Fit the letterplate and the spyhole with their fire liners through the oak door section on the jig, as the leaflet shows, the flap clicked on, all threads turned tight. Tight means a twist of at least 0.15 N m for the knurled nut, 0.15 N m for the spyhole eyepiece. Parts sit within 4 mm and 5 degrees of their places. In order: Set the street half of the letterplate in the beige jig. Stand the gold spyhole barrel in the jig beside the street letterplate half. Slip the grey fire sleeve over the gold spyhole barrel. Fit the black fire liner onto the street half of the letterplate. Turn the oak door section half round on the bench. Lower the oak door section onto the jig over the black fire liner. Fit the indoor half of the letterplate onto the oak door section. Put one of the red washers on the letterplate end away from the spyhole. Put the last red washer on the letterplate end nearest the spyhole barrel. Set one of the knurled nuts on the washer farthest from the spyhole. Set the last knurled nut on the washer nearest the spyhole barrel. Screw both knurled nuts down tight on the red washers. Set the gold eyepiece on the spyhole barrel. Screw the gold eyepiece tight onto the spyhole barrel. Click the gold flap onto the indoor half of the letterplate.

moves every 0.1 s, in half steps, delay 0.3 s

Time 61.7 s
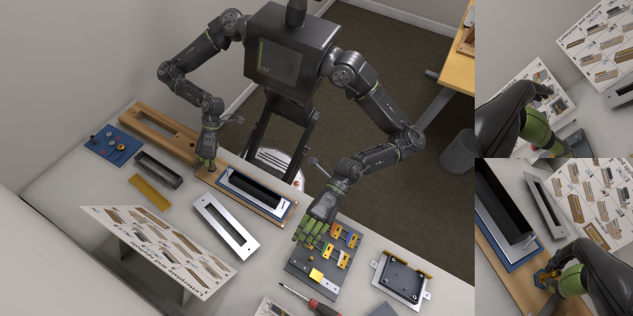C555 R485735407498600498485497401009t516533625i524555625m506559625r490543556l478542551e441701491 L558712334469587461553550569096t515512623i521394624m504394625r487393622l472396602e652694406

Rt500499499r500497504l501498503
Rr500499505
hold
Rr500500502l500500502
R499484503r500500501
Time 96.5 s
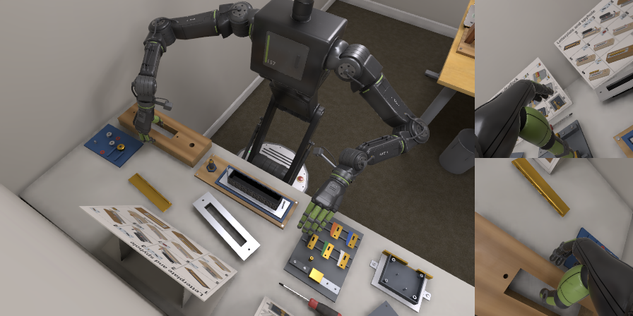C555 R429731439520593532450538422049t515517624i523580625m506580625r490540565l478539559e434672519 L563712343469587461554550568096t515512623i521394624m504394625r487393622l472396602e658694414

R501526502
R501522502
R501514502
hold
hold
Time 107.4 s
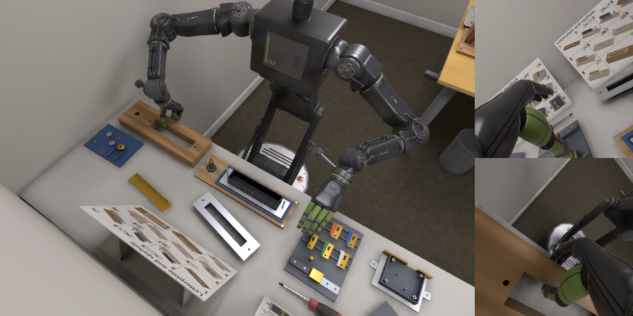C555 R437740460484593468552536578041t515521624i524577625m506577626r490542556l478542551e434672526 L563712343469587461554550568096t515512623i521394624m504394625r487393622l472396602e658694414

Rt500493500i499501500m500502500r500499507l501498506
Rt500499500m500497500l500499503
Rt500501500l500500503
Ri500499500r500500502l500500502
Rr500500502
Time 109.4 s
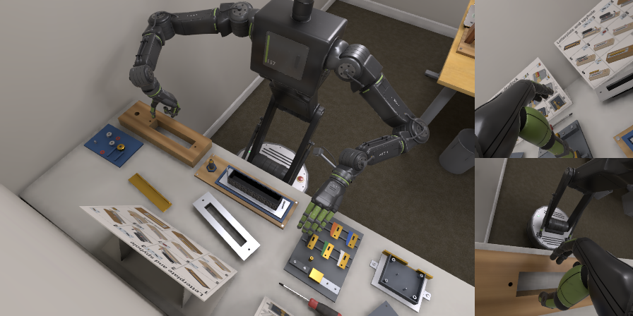C555 R434723456475595482585531542061t515509624i524584626m506585626r490540566l479539559e433668523 L563712343469587461554550568096t515512623i521394624m504394625r487393622l472396602e658694414

R494494490501538497500
R494496490501536497500
R495496487499536498500
R495496489499538498500
R494496490498538496500
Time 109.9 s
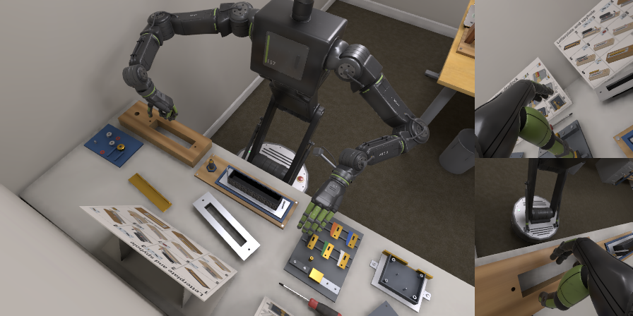C555 R432721453473596493596527510061t515509624i524584626m506585626r490540566l479539559e433667522 L563712343469587461554550568096t515512623i521394624m504394625r487393622l472396602e658694414

R494496490500538496500
R494496490498536496500
R494498490498536496500
R494498492499538498500
R494498490499538498500
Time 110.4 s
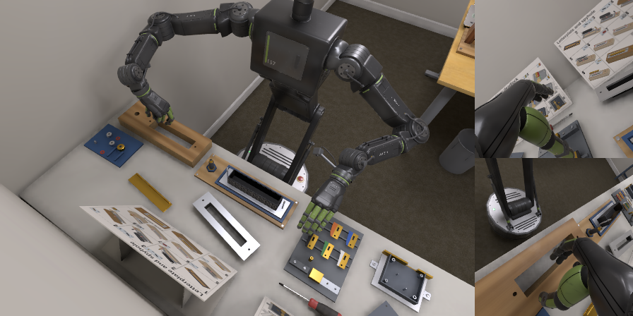C555 R430721449476597503594524476061t515509624i524584626m506585626r490540566l479539559e433668522 L563712343469587461554550568096t515512623i521394624m504394625r487393622l472396602e658694414

R494498490497536497500
R494500490497536497500
R494500492497538497500
R494500492497538497500
R494500490497536497500e499492509
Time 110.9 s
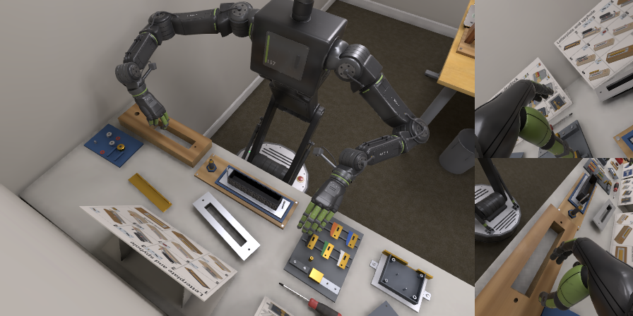C555 R428721446482598510579520442061t515509624i524584626m506585626r490540566l479539559e433668524 L563712343469587461554550568096t515512623i521394624m504394625r487393622l472396602e658694414

R494500490497536499500
R492498490497538499500
R492500492497538497500
R494502492497538497500
R494504492497536497500
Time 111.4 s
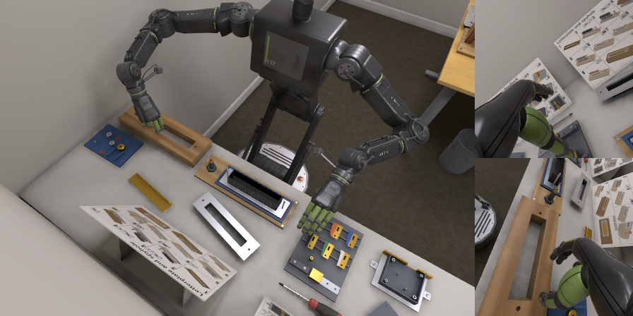C555 R427721443488598513557517420061t515509624i524584626m506585626r490540566l479539559e433667527 L563712343469587461554550568096t515512623i521394624m504394625r487393622l472396602e658694414

R495514493497526499500
R497524497497516499500
R500520500500508500500
hold
hold
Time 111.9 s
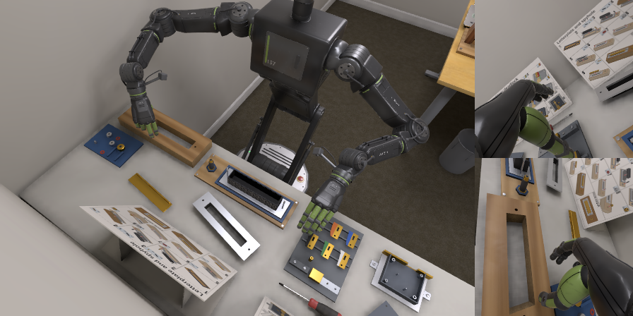C555 R425724441495599513531514406061t515509624i524584626m506585626r490540566l479539559e434668529 L563712343469587461554550568096t515512623i521394624m504394625r487393622l472396602e658694414

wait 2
Li501500500r500508501l500501501
Li502500500m501500500r500538496l502520507
Lm502500500r502562471l505552498
Li502500500r502552450l507561471
Lr503524452l505539452
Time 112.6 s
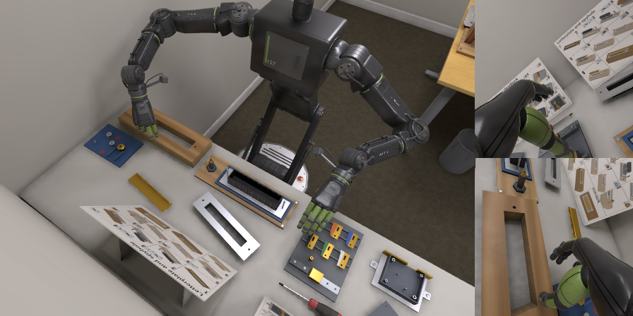C555 R425726441496599514529514405061t515509624i524584626m506585626r490540566l479539559e434668529 L563712343469587461554550568096t515512623i521394624m504394625r487395622l472396602e658694414

Ll502512465
Ll500500484
hold
R502498499 Ll500499497
Re504520498
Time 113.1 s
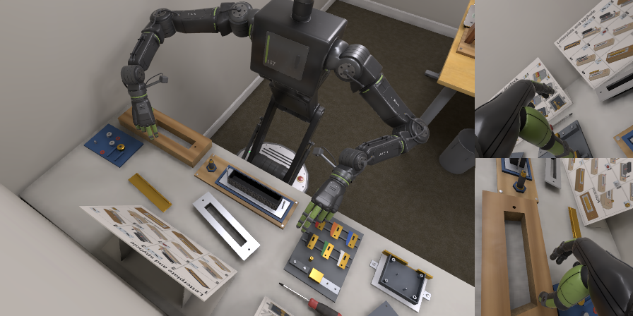C555 R425726441496599514529514405061t515509624i524584626m506585626r490540566l479539559e434668529 L563712343469587461554550568096t515512623i524395624m506394625r490460568l479462565e658694414

Re506532500
Re508536499
R503498501e509538496
Re510540494
Re511542491
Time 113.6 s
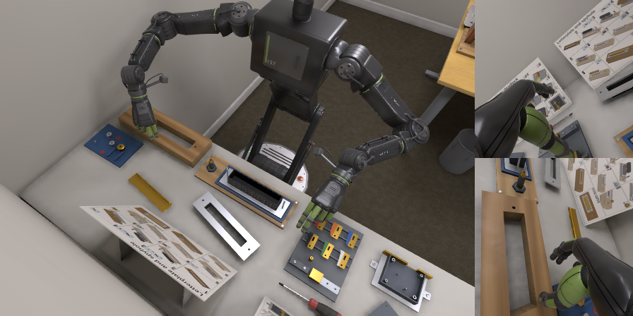C555 R425726441496599514529514405061t515509624i524584626m506585626r490540566l479539559e435674529 L563712343469587461554550568096t515512623i524395624m506394625r490460566l478461560e658694414

R503498501500500500500e513542490
Re514542488
Re516546482
R502498499e518548482
Re521548478
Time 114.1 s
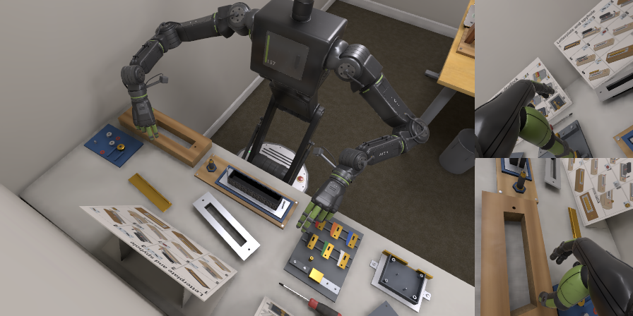C555 R425726441496599513529514405061t515509624i524584626m506585626r490540566l479539559e437683528 L563712343469587461554550568096t515512623i524395624m506394625r490460566l478461560e658694414

Re523548473
Re520538476
hold
hold
hold
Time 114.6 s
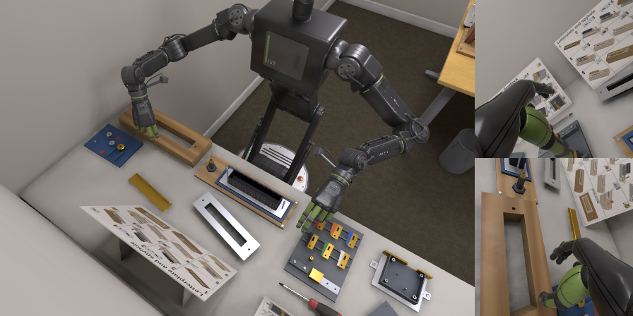C555 R425726441496599513529514405061t515509624i524584626m506585626r490540566l479539559e443695523 L563712343469587461554550568096t515512623i524395624m506394625r490460566l478461560e658694414

R505496513493512499500 L482496518499508498500t500494501i500509501m500507500
R510496524487524499500 L461496536498516494500t500488501i500515501m500512500
R512496530485528500500 L443492554494524492500t500487501i500513500m500512500
R512496530483530501500 L430492566495530489500t500488500i500504500m500511500
R512496530482530499500 L421494570495534487500t500494500i500503500m500505500
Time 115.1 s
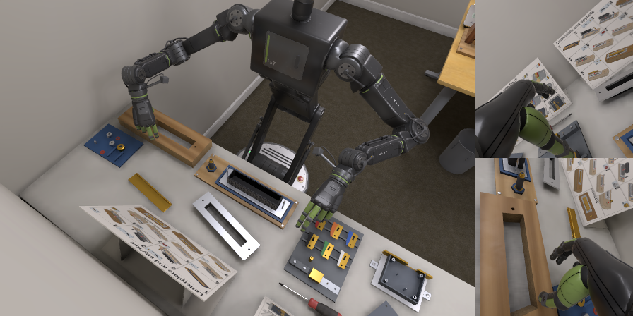C555 R425726441497599512525512404061t515509624i524584626m506585626r490540566l479539559e445698523 L561712344468587462556550567096t515511623i524398625m506396625r490460566l478461560e657693413

R512496530482530499500 L419494571495534489500t500499500i500501500m501500500
R513496527485530500500e535518553 L420496573497534488500t500493500i500506500m500503500r500500499l501500499
R514498529486530502500 L420498573497534488500t500499500i500501500m500501500l501500500
R514498529484532502500 L419500571498536490500t500492500i500503500m500504500r500500499l500500499
R514498529484530502500 L421502570499536492500t500502500i500499500m500501500r500500501l500500501
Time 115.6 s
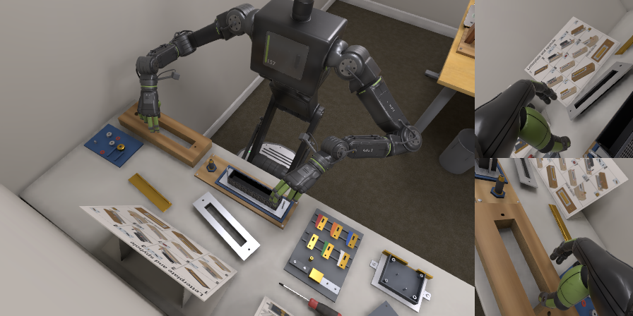C555 R428725449498600497498497400061t515509624i524584626m506585626r490540566l479539559e450700541 L542710361467588466576546546070t515496624i524411625m506410625r490460566l478461560e649696406

R516500528484530504500 L422502572501536491500l500500501
R515500526484530504500 L422504572502536488500
R515500526485530506500 L420508568502534488500
R515504526485528506500 L420512568502534490500r500500499l500500499
R513510521489524505500 L423516569505536491500
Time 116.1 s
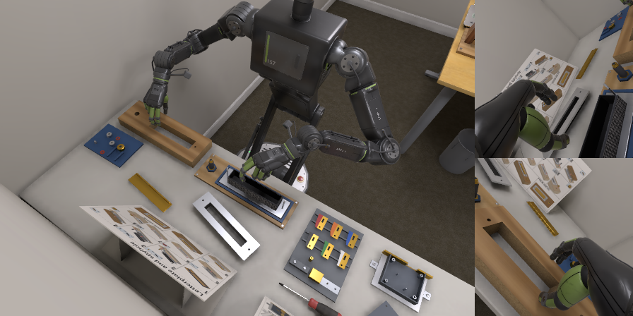C555 R431725456493598483469482407061t515509624i524584626m506585626r490540566l479539559e464707554 L520711381467591476591538517065t515492624i524413625m506412625r490460566l479461560e630701398

R511516515493518503500 L424516567505536491500
R508512508 L423520565507536491500
R503504503498502501500 L425524564510534492500
L427524563510534492500
L425524564509534490500
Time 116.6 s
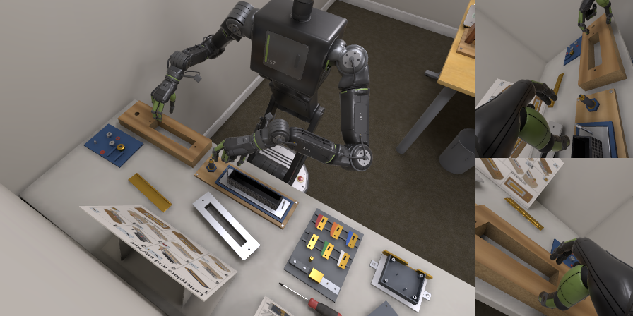C555 R434727461484595475449470419061t515509624i524584626m506585626r490540566l479539559e481716558 L498715400470595489595528486066t515494624i524413625m506412625r490460566l479461559e605702393

L427524563509534490500
L432526561508532492500
L451526544505524496500
L473524524504514498500
R504496500 L491514510
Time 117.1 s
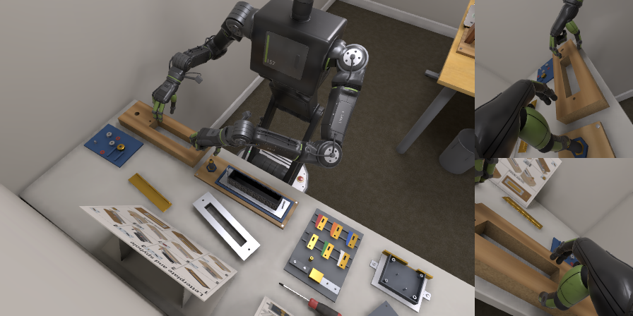C555 R434728462483595474449469420061t515509624i524584626m506585626r490540566l479539559e483717558 L477722419479598506588521457066t515494624i524413625m506412625r490460566l479461559e580700396

L502504504
hold
hold
hold
hold
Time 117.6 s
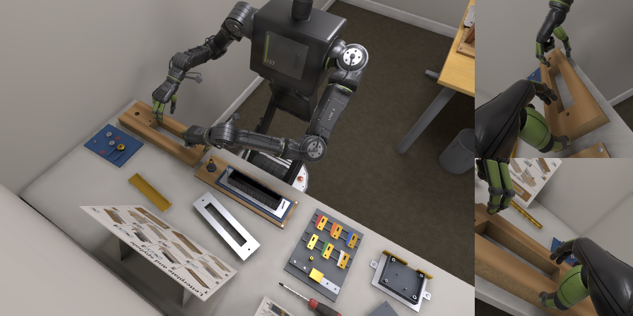C555 R434728462483595474449469420061t515509624i524584626m506585626r490540566l479539559e483717558 L470728426482598511582521447066t515494624i524413625m506412625r490460566l479461559e570700400

R500514504t500504500i500499500m500498499 L501516508500502500500t500496500i500502500m500502500
R499532507t501515499i500493499m500492498r500500498l500500499 L501532517499504498500t501487500i499506500m500506499r500500498l500500499
R500536506t500506500i500497500m500497499r499500500l500499500 L501536517t500495500i500503500m500503500r499500500l501500500
R502530504t501516498i499491499m500491499r500500498l500500498 L500532511500502500500t500502500r500500501l500500501
R501528502t499493500i500502500m500502501r500500501l500500501 L502530506i500498500
R503524501t499491500 L503526501i500499500m500499500
